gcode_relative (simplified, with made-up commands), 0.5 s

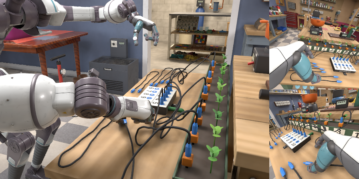R 824 -201 21, -25 59 -77, 91 42 3, 51, tips 21 9 153, 21 107 155, 9 54 92. L 691 286 192, 18 -62 -76, -96 -28 0, 50, tips 21 -9 153, 21 -106 154, 8 -54 93. Base. Camera 1084 -856 409, -35 86 -37, 93 37 0

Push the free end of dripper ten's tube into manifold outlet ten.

T1 G91 G1 X-13.7 Y2.1 Z-8.1 A-0.4 B0.7 C2.4 S31.6
T1 M100 (thumb) 4.2 11.3 -18.1
T1 M100 (index) 2.8 -13.8 -17.4
T2 G91 G1 X0.0 Y0.0 Z0.0 A0.0 B0.0 C0.0 S49.8
